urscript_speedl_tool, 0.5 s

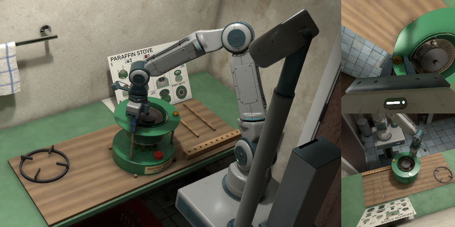R -14 1008 1317, -1 100 0, 25 1 97, 32. Base. Camera 1253, 7 58 81, 99 -12 0

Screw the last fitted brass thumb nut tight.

speedl(in_tool([0.000, -0.001, 0.000, -0.01, 0.01, -2.10]), a=5)
rq_move(180)
set_base([0.000, 0.000, 0.000])
